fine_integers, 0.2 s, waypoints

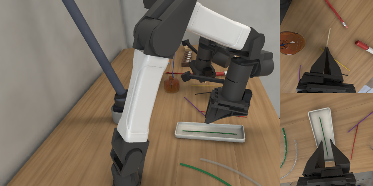R 276 -95 853, -21 4 -98, 11 99 2, 24. L 256 237 843, -13 34 -93, 93 37 1, 2. Camera 213 -719 1276, -18 87 -46, 98 14 -13
27610,-9513,85281,-1627,-29194,-468,2368,25581,23684,84335,-15806,-23325,-3075,170

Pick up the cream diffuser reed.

26191,-6690,87281,-117,-30524,-386,2768,25438,24670,86335,-16607,-24438,-1935,0
